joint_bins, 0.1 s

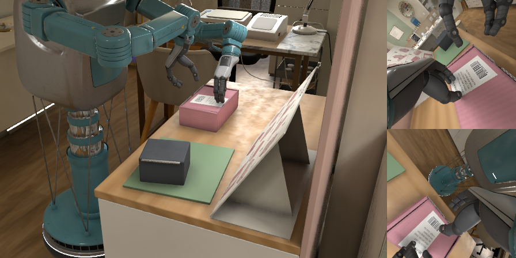R joints 91 18 -81 94 97 -90 -112, 457 -15 958, 42 24 -87, -90 -1 -44, 53, tips 15 13 124, 21 81 125, 4 80 125. L joints 69 12 -49 66 75 -77 -47, 570 18 907, 3 -1 -100, -9 100 -1, 33, tips 16 -24 124, 21 -71 125, 4 -72 125. Torso joints 282. Base. Camera 980 -1252 1486, -33 82 -47, 93 38 1

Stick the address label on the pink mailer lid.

129 134 130 123 129 124 118 141 128 128 128 128 128 128 128 128 128 122 132 127 146 125 127 140 96 127 129 128 128 128 128 128 128 128 128 128 128 128
